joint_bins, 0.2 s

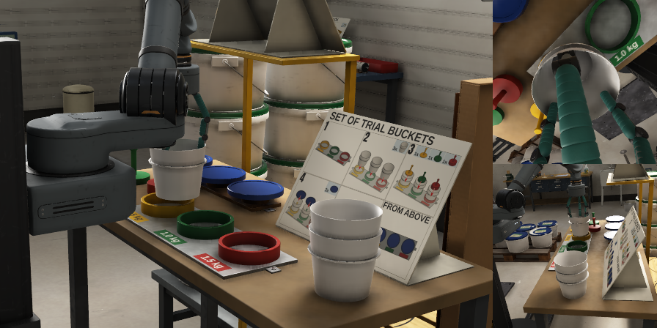R joints 5 -60 42 79 -19 70 37, 464 345 164, 0 -1 -100, 0 -100 1, 101. Torso joints 802. Base. Camera -448 -1280 606, 55 80 -25, 83 -56 2

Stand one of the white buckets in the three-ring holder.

124 131 132 124 128 129 129 202 128 128 128 128
